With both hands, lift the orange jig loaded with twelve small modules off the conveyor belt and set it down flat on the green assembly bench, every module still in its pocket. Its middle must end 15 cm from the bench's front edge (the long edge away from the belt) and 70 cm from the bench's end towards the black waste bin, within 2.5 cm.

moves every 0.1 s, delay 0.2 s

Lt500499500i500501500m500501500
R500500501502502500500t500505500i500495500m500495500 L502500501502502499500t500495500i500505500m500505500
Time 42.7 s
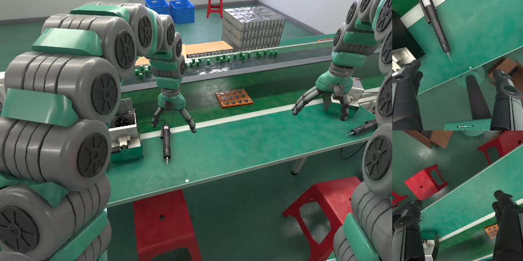C543 R602612389500600500404500527126t500425646i512574647m488574647e581522332 L481634398500600500596500473126t500575645i512426647m488426647e468532346

R500499503506505499500 L505499503505505497500
R500498505509508498500 L508498505508509496500t500495500i500505500m500505500
R501496507512509497500t500504500i500496500m500496500 L511497507511511496500t500496500i500504500m500504500
R501495509513510497500i500499500m500499500 L512496508513512495500t500500501i500501500m500501500
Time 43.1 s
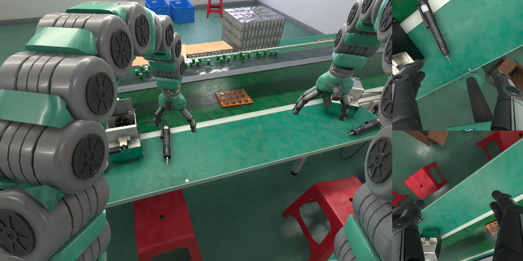C543 R602612389501600506405499532122t500430646i512569647m488569647e581522330 L482634399503600505595499468123t500570646i512431647m488431647e467531344

R501497509513511498500t500506502i500495501m500495501 L513495509514513495500t500493502i500506501m500506501
R501497511514511499500t500500499i500499500m500499500 L514497510514513496500t500499500i500501500m500501500
R500498512515511499500t500504501i500496501m500496501 L515497511514512497500t500496501i500503501m500503501
R500498514515511500500t500512502i500490502m500490502 L516497511513512498500t500490501i500509501m500509501
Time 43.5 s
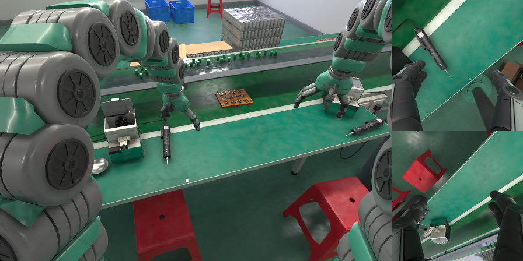C543 R603610394507597524411495546114t500434647i512566647m488566647e577519324 L488632403512597522587500451114t500566647i512435647m488435647e464529339

R500499515514511501500t500501500i500499500m500499500 L516498512513512498500t500499500i500501500m500501500
R500500515513510501500t500506501i500496501m500496501 L516498514514512498500t500495500i500504500m500504500
R499499517514510501500t500492498i500506498m500506498 L517497515515512499500t500507498i500494499m500494499
R499500519515510502500t500494498 L518498514515511500500i500495499m500495499
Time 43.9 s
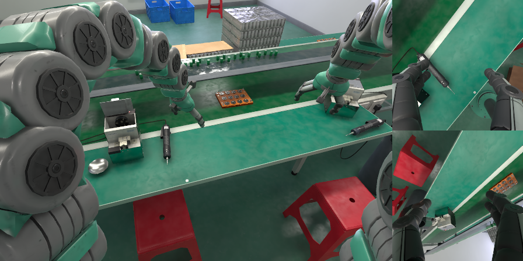C543 R603610400512590541420484558103t500440647i512560648m488560648e574519319 L495631409520591537577509437104t500561648i512440648m488440648e462530336

R499502520515510503500 L517500515515511500500
R499502522515510503500 L518500517515511501500t500502499
R499502523514510504500 L518500518516511501500
R498505524514509505500 L519501518516511502500
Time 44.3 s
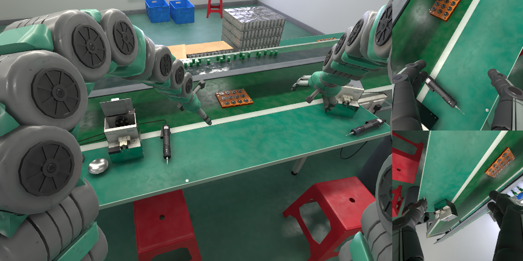C543 R603610409517580557430469564114t500434646i512565647m488565647e572521318 L503631416528581552565524428114t500566646i512435647m488435647e462533336

R497506526514509505500 L519502519515510503500
R498507527514509505500 L518503520515510503500
R497508529514508505500 L518505521516510503500
R496510531515507506500 L518506521516509504500
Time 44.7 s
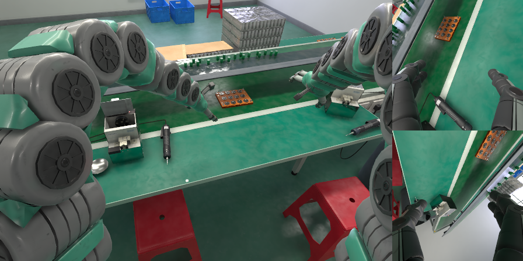C543 R603611421521569570442451565115t500434645i512565647m488565647e571526322 L512630425534569564552543426115t500566645i512435647m488435647e465538339

R496511532515507507500 L517506522516508505500
R496513533514507507500 L516507524516508506500
R495515534514507507500 L516509524516508506500
R494517536514506508500e522535524 L516509525516507506500
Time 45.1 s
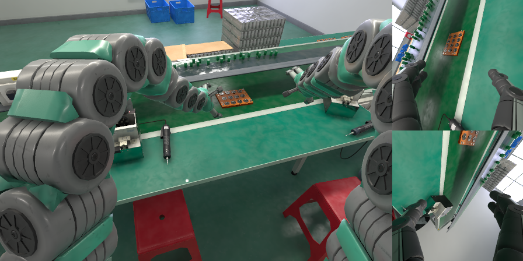C543 R601616436524553581457431558115t500433645i512566647m488566647e575537333 L521632436540554574537565433115t500566645i512435647m488435647e475547346

R494517538514503509500e529541523 L515509526516505507500
R495521538514500510500e529546523 L515511527516501508500
R495522538514497510500e526549522 L514511527516498509500
R495522535512494510500e524548519 L512510525515495509500
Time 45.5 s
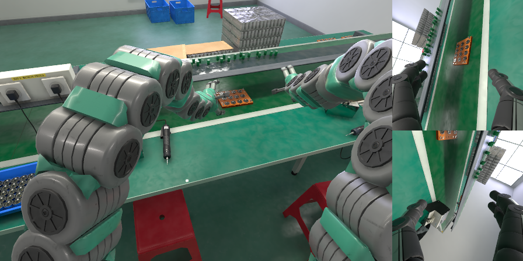C543 R599622450523542588469418547115t500433645i512566647m488566647e582548341 L527635446542542581526580446115t500566645i512435647m488435647e484556350

R495521532510491510500e521545517 L509511522513492509500
R497520528509490509500e516540517 L508509520511491509500
R498521525508489509500e512535521 L508509519510491509500
R497521524506488509500 L506511517509490509500
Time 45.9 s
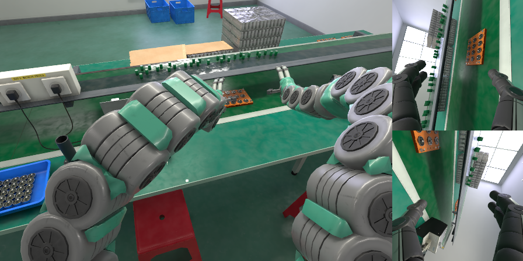C543 R597630465509529595479407530115t500433645i512566647m488566647e592567350 L531639456530529591517592465115t500566645i512435647m488435647e502571350

R496522525505487510500 L506509518509489509500
R496524524505487511500 L502511518507488510500
R496523521504487510500 L500508517506488510500
R497521517503489508500 L498508514505490509500
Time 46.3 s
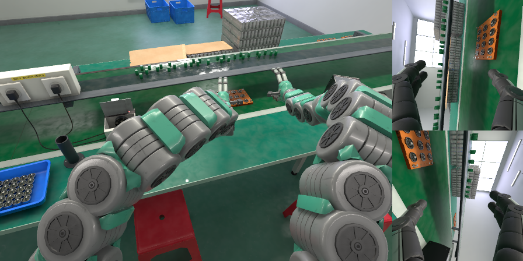C543 R595638476489520597489402518115t500433645i512566647m488566647e596581360 L534643464512520597508597479115t500566645i512435647m488435647e511583353

R498515509502493505500 L498505508503494505500
R500504504 L499501503502498502500
hold
hold
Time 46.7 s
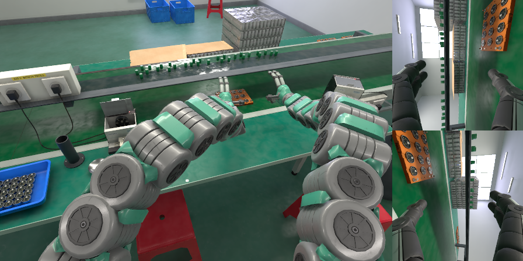C543 R593644482475514596497401513115t500433645i512566647m488566647e600593368 L533644470498514599501599486115t500566645i512435647m488435647e516590358

hold
L500500500
R500501500
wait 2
R500501500 Li500507500m500507500
Li500519503m500519503
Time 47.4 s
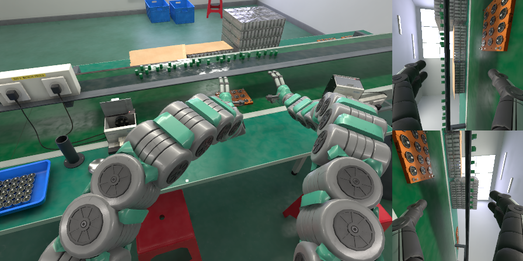C543 R594645482475514596496401513115t500433645i512566647m488566647e600594369 L533645469499514599500599486115t500566645i512435647m488435647e516591358

Li500520503m500520503
Li500519501m500519501
Li500519500m500519500
Li500519499m500519499
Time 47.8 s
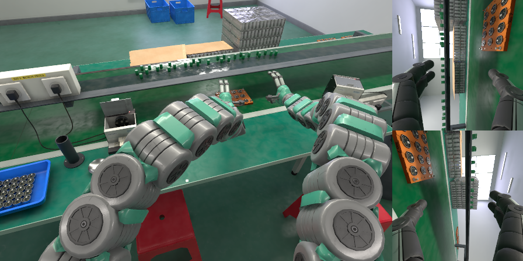C543 R594645482475514596496401513115t500433645i512566647m488566647e600594369 L533645469499514599500599486098t500567645i512451649m488451649e516591358

Li500519498m500519498
Li500519496m500519496
Li500518495m500518495
Li500518494m500518494
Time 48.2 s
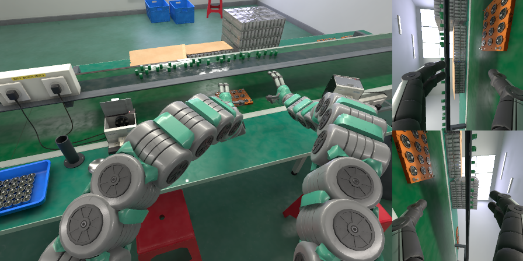C543 R594645482475514596496401513115t500433645i512566647m488566647e600594369 L533645469499514599500599486074t500567645i512476647m488476647e516591358

Li500517493m500517493
Li500516492m500516492
Ri500493500m500493500 Li500516491m500516491
Ri500480503m500480503 Li500515490m500515490
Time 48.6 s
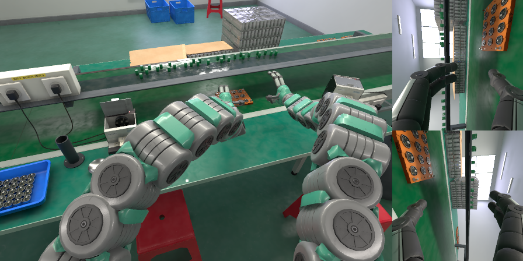C543 R594645482475514596496401513115t500433645i512566647m488566647e600594369 L533645469499514599500599486056t500567645i512494641m488494641e516591358

Ri500481503m500481503 Li500514489m500514489
Ri500481501m500481501 Li500513489m500513489
Ri500481500m500481500 Li500509490m500509490
Ri500481499m500481499 Li500506492m500506492
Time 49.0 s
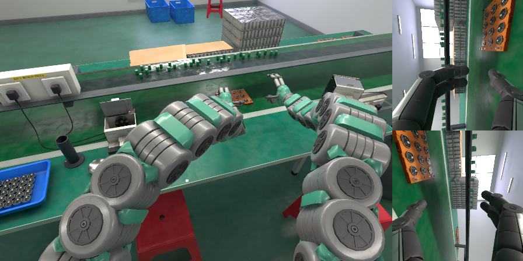C543 R594645482475514596496401513099t500433645i512549649m488549649e600594369 L533645469499514599500599486038t500567645i512512629m488512629e516591358

Ri500481498m500481498 Li500503493m500503493
Ri500481496m500481496 Li500502494m500502494
Ri500482495m500482495 Li500502494m500502494
Ri500482494m500482494 Li500501494m500501494
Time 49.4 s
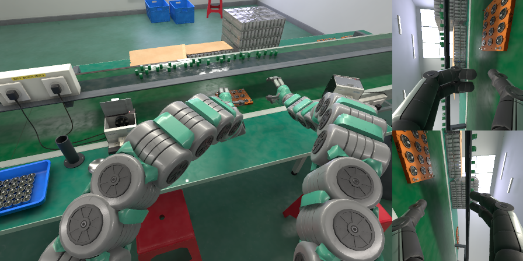C543 R594645482475514596496401513074t500433645i512524647m488524647e600594369 L533645469499514599500599486030t500566645i512520618m488519618e516591358

Ri500483493m500483493 Li500501494m500501494
Ri500484492m500484492 Li500500494m500500494
Ri500484491m500484491 Li500500494m500500494
Ri500485490m500485490
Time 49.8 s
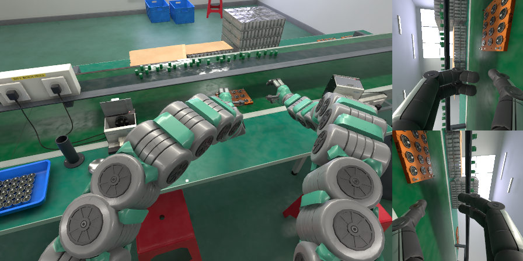C543 R594645482475514596496401513056t500433645i512506641m488506641e600594369 L533645469499514599500599486029t500567645i512521612m488521612e516591358

Ri500486489m500486489
Ri500487489m500487489
R501499499i500490490m500490490
Ri500494491m500494491
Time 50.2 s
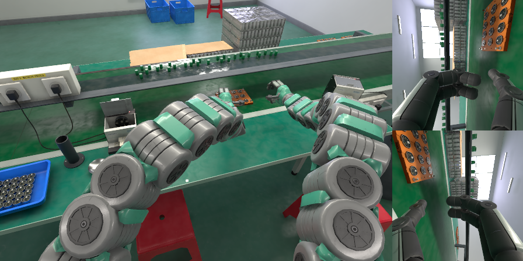C543 R594645482475514596496401513036t500433645i512487627m488487627e600594369 L533645469499514599500599486029t500566645i512521607m488521607e516591358

R500500500i500497493m500497493
Ri500498494m500498494
Ri500498494m500498494
R499503505i500499494m500499494 L500503505
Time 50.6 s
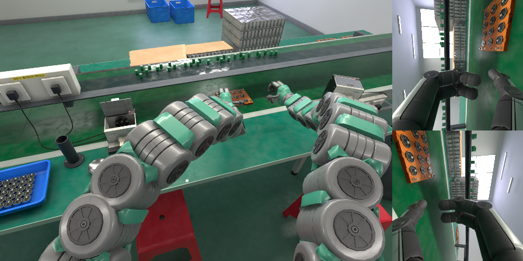C543 R594645482475514596496401513030t500433645i512481618m488481618e600594368 L533645469499514599500599486029t500567645i512521607m488521607e516591358

R497509514i500499494m500499494 L500509514
R495515524i500500494m500500494 L500516524
R493518532i500500494m500500494 L500520532
R492522535i500500496m500500496 L501522537
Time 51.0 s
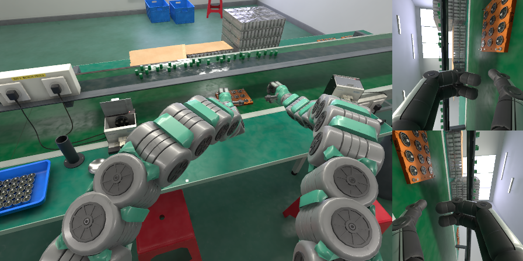C543 R593649488474514596496401514029t500433645i512479610m488479610e598600373 L533649475498514599500599486029t500567645i512521607m488521607e515596363

R493525535 L500525536
R493528532 L500527532
R493527526 L499526526
R494526520 L500527520
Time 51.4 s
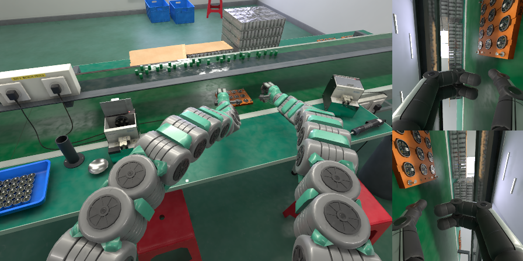C543 R590658501474514596496401514029t500433645i512479606m488479606e595614380 L533657489498514599500599486029t500566645i512521607m488521607e512609372

R497523514 L499523513
R498518509 L499516508
L498509504
R499506502
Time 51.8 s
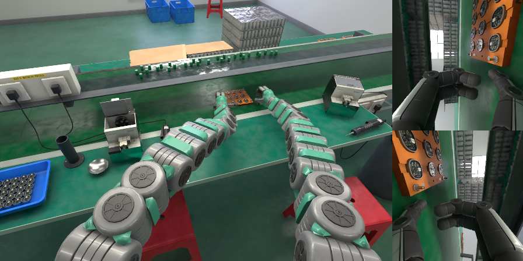C543 R588668509474514596496401514026t500436646i512479606m488479606e594638384 L533668497498514599500599486025t500563646i512521607m488521607e510626379

L499505502
R500504501
hold
R498503500 L501504501
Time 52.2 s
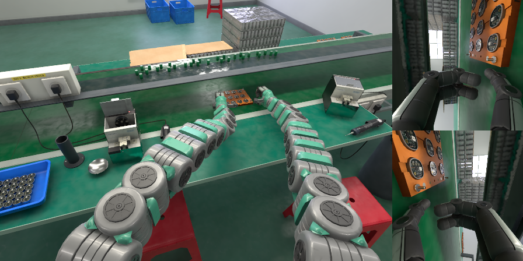C543 R588669509475515596496401514023t500439647i512479606m488479606e594638384 L532668497499515599500599485022t500560647i512521607m488521607e510626379

R491501496 L506501500
R484498493 L512498500
R485498494 L515499500
R488498494500501500500 L512500500
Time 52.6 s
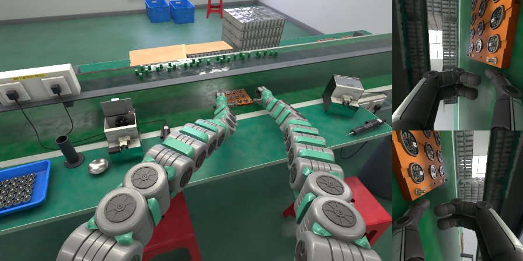C543 R585668508475514596496401514025t500437646i512479606m488479606e593636384 L534668497498515599500599485024t500562647i512521607m488521607e511626379

R487500489500503501500 L505500497
R485500483499506501500e479468496 L501499494501503498500
R482498477499509502500 L497499491501504498500
R482499474499510502500 L496500489500504498500
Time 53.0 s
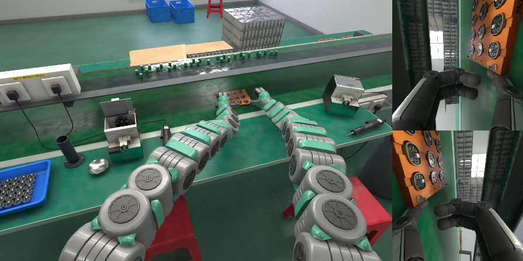C543 R583668504479513597495401513026t500436646i512479606m488479606e589628384 L535668497498514599498599486027t500564646i512521607m488521607e513627378

R482499476499510503500 L496500490500503497500
R485500481499508503500 L497499493500502497500
R492500489499505503500 L496499495
R501501496 L494500497
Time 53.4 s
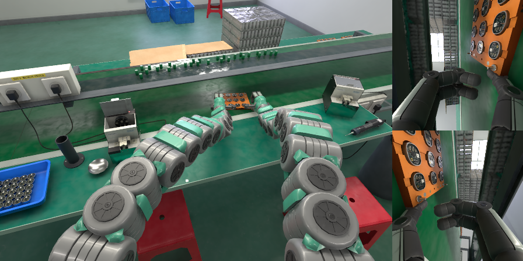C543 R579667494494513599496401513028t500434645i512479606m488479606e576614380 L530667493503514599497599486028t500565646i512521607m488521607e506620378

R508500499 L491501498
R512500500 L488501499
R508500500 L492501500
L496500501
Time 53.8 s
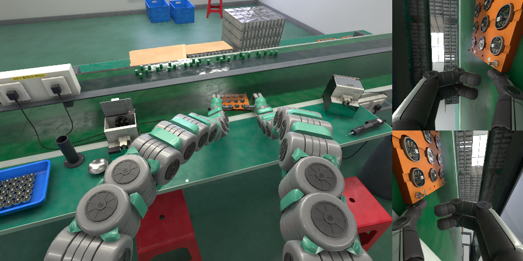C543 R581668493495514599499401514028t500434645i512479606m488479606e577613379 L527668492504514599499599486028t500565646i512521607m488521607e504619378

hold
hold
R500499511 L501500511
R500499522 L502499523500501500500
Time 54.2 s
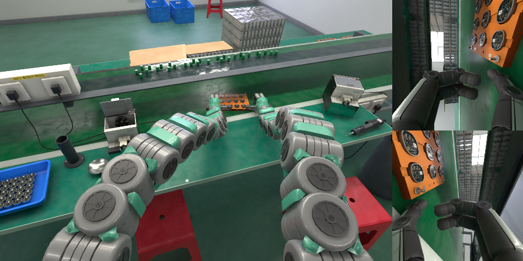C543 R582668492495514599499401514028t500434645i512479606m488479606e578613379 L525668492504514599499599486027t500565646i512521607m488521607e502618378

R500500528500501500500 L501500530
R500500529 L502501531
R494501524 L506501525501501500500
R489501515501501500500 L512502516
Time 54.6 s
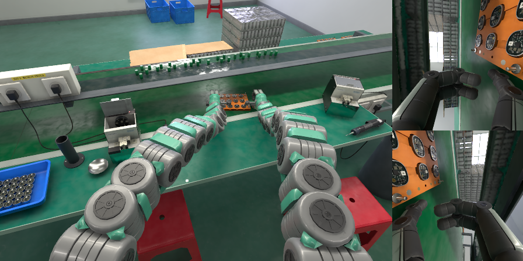C543 R582668504496514599500401514029t500433645i512479606m488479606e576621384 L526668504504515599500599485028t500566646i512521607m488521607e502628383

R485500507 L514502508
R485501502 L515501502
R486498500501500500500 L513497500
R488492498503500501500 L513493496503501499500e503499499
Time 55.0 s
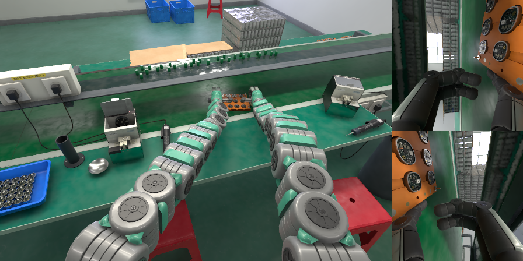C543 R579668508497514599499401514028t500434645i512479606m488479606e573624386 L529668508504515599499599485028t500565646i512521607m488521607e505636383

R489487495504500503500 L513488491505501498500
R489485491504500504500 L511486487505500496500
R490486487504500504500 L512485483504500496500
R490489484 L511487481
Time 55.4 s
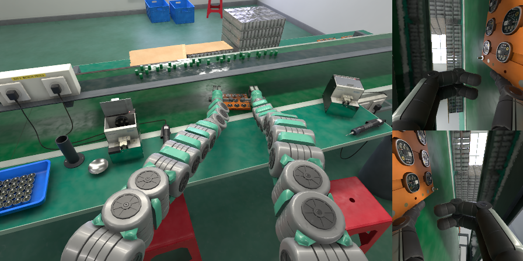C543 R578664505497510599496401510033t500429644i512479606m488479606e572621384 L530664506505510599496599491033t500570644i512521607m488521607e503633383

R489493488501499504500 L511493484501500495500
R490496495 L511494492501500495500
hold
hold
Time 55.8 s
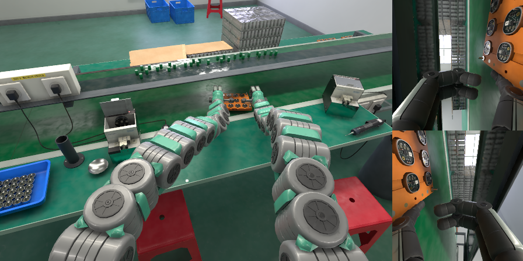C543 R578661500497508600496400507033t500430644i512479606m488479606e572616382 L530661501505507600496600493033t500571644i512521607m488521607e502626382

R490497500
R491496499 L511497496
R493492492501499505500 L513493487501499495500
R496488483501498505500 L516489476501497495500
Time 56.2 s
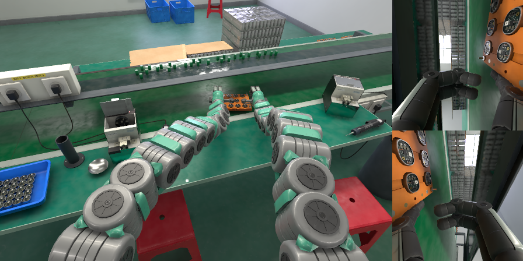C543 R578661500497508600496400507033t500429644i512479606m488479606e573616382 L530661501505507600495600493033t500571644i512521607m488521607e502626382

R500489474501496504500 L520490465501496495500
R501495467500495504500 L521493458501495495500
R501496465500495505500 L521496455501495496500
R502497464500494505500 L521495454501494496500
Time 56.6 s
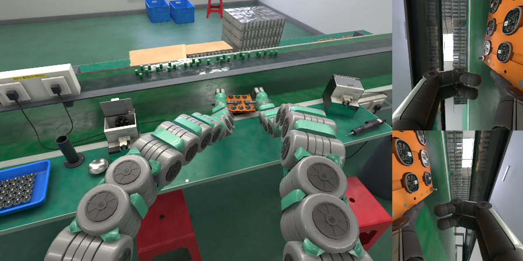C543 R581658489492507599495400506033t500429644i512479606m488479606e580607377 L533659488500506600496600494033t500571644i512521607m488521607e509616374

R502501463500494505500 L521496454500494495500
R503498464500494504500 L521498454500494495500
R502500464500494504500 L520496456501494495500
R502500464500494504500 L521499455501494495500
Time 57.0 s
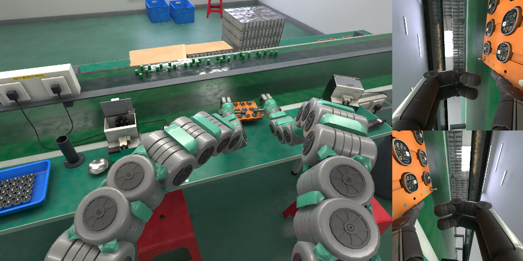C543 R585658474485506599495400506033t500429644i512479606m488479606e592601368 L537658469493506600496600494033t500571644i512521607m488521607e522608360

R502500463500494504500 L520497455501494495500
R503499464499494505500 L520496455501494495500
R503500463499494505500 L520497456502493495500
R503500463499494504500 L520497456502493495500
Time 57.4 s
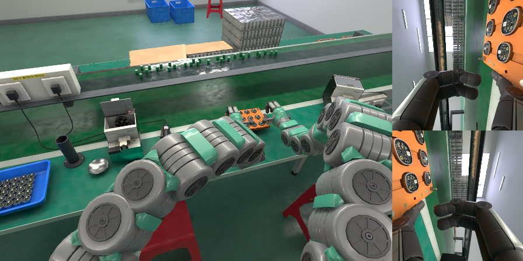C543 R588658460478506597495400505033t500429644i512479606m488479606e600599362 L541658452487507599496600493033t500571644i512521607m488521607e531605349

R503501463499494504500 L520497455501494495500
R502502465499495505500 L519499458501495495500
R500509475498496504500e517505487 L516507470501496495500
R496517486497497504500 L512514484500497495500
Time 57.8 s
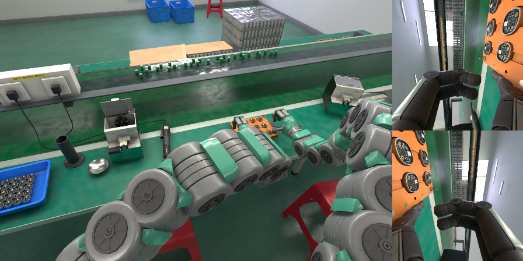C543 R592658445471507596494400505033t500430644i512479606m488479606e611596353 L546658433480507598497600493034t500571644i512521607m488521607e543602334

R494517494496498504500 L508514495498498495500
R493514498495499503500 L507511500498498494500
R492511500495500503500 L507507502499499494500
R492509500496500503500 L507505502499500495500
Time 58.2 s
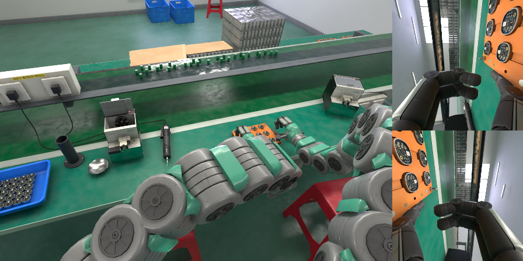C543 R594664440468510594493401508033t500430644i512479606m488479606e616598350 L547665427476510597498599489033t500571644i512521607m488521607e548604329

hold
L507501501
R492502499 L507500501
hold
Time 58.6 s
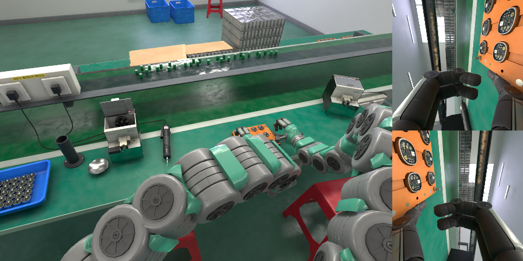C543 R594667440468513594492401511029t500433645i512479606m488479606e616599351 L547667427476513596499599486027t500564646i512521607m488521607e547605330

hold
R501500501t500519500i500531531m500531531 L498499499t500485499i500469531m500469531
R509497503498500504500t500518499i500565540m500565540 L491496496501500496500t500487498i500435540m500435540
R514485501496501503500t500512499i500569534m500569534 L489484492499499496500t500493498i500431535m500431535e495481489
R513474496494501501500t500492500i500555515m500555515 L491473489496499497500t500510500i500445515m500445515
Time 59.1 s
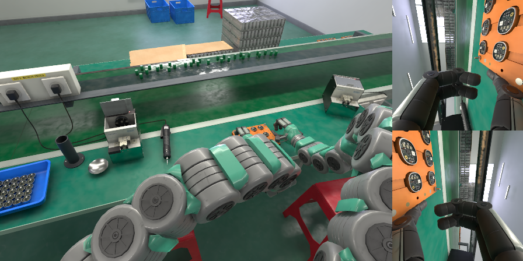C543 R594667441468513594492401511029t500436645i512482612m488482612e616599351 L547667427477514596500599486028t500563646i512518613m488518613e547604330

R510471489490501498500t500485501i500534502m500534502 L496469487491499497500t500513501i500463501m500463501
R507471484486500496500t500487500i500522499m500522499 L501474483486499496500i500479499m500479499
R506476481484500495500 L506475481484499495500t500505499
R506479481483500494500t500498499 L506479480483499495500t500502499i500495499m500495499
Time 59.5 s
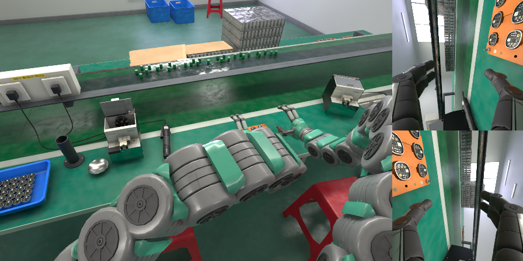C543 R599657438469524592492403523102t500438646i512556648m488556648e616580345 L543657422477524594505597476104t500564646i512443648m488443648e543585323

R505480480483500494500t500499500 L506479481483500496500
R505482481484500494500 L506483481483500496500
R505485484487500495500 L505485484486500496500
R504490488490500497500 L504490488490500497500
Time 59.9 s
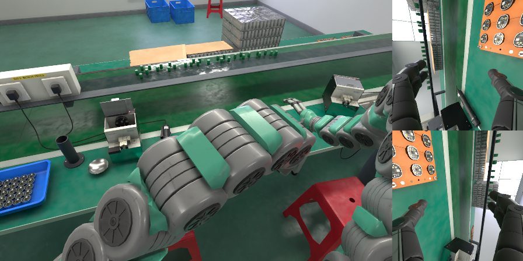C543 R601649430471545584486411543114t500434645i512565646m488565646e610564339 L546649414479545587511589456114t500566645i512435647m488435647e538568321

R502494494494500498500 L502494494495500499500
L501498498498500500500
R500500500
L500499501
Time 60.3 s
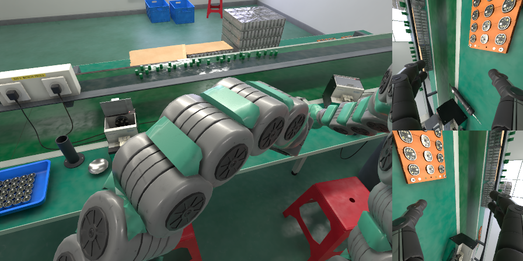C543 R603644425474558577481419555115t500433645i512565646m488565646e603554337 L548644408481559579514581443115t500567645i512435647m488435647e531557322

hold
hold
hold
hold
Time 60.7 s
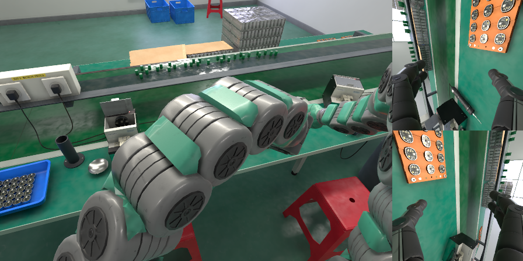C543 R603644425474559577481419555115t500433645i512565646m488565646e603554337 L548644408481559578514581443115t500567645i512435647m488435647e531557322

hold
hold
hold
hold
